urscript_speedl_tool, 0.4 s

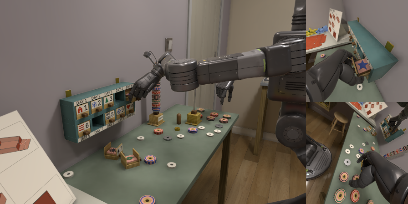R 411 367 1220, 0 100 0, -73 0 -69, 45, tips 15 6 124, 15 88 125, 6 44 74, -10 40 66, -21 39 59. L -86 277 995, -44 85 27, 53 0 85, 35, tips 15 -12 124, 14 -79 125, 7 -45 63, -10 -42 56, -22 -42 51. Base. Camera 499, 0 29 96, 100 1 0

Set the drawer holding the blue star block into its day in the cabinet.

speedl(in_tool([0.000, 0.000, 0.000, 0.00, 0.00, 0.00]), a=5) # right
rq_move(136) # right
set_thumb([0.000, 0.000, 0.000]) # right
set_index([0.000, 0.000, 0.000]) # right
set_middle([0.000, 0.000, 0.000]) # right
set_ring([0.000, 0.000, 0.000]) # right
set_little([0.000, 0.000, 0.000]) # right
speedl(in_tool([0.023, 0.000, 0.010, 0.00, -0.04, 0.00]), a=5) # left
rq_move(203) # left
set_thumb([0.000, 0.000, 0.000]) # left
set_index([0.000, 0.000, 0.000]) # left
set_middle([0.000, 0.000, 0.000]) # left
set_ring([0.000, 0.000, 0.000]) # left
set_little([0.000, 0.000, 0.000]) # left
set_base([0.000, 0.000, 0.000])
